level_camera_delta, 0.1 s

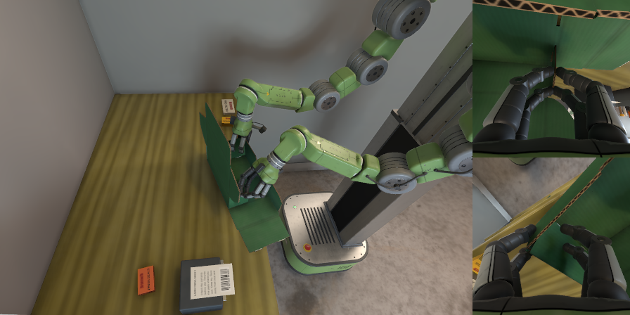R 63 707 666, -3 100 -5, -37 -6 -93, 36, tips 18 -30 146, 18 22 144, -18 28 146, -18 -27 145. L 76 694 434, -55 79 -27, 46 2 -89, 0, tips 18 13 145, 18 -2 147, -18 -2 144, -18 8 145. Base. Camera 1546, 5 76 65, 100 -7 0

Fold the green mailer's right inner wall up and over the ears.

R498505500501500499505t500499500i500504501m500499500r500498501 L506522499501500495500t500498499i500508496m500505499r500491497 B500500500
